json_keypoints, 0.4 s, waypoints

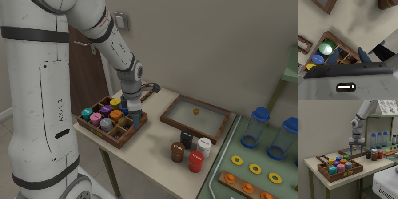R 423 117 99, -1 0 -100, -67 -74 0, 62. Base. Camera 53 -271 627, 60 50 -63, 61 -79 -5
{"arm": {"points": [424.7, 116.9, 218.9, 451.0, 147.8, 98.7, 395.8, 86.8, 99.1]}, "base": [0.0, 0.0, 0.000]}

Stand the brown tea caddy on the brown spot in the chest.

{"arm": {"points": [428.6, -40.0, 218.5, 455.7, -9.7, 98.3, 400.5, -70.7, 98.6]}, "base": [-0.1, 0.1, 0.000]}
